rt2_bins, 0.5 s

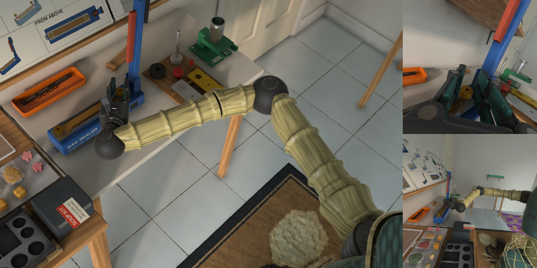R 903 -376 106, 49 -87 -8, -87 -49 -1, 28. Base. Camera 307 359 1172, 22 -55 -81, -86 -50 10

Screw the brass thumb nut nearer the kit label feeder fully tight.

0 121 137 132 128 129 141 177 128 128 128
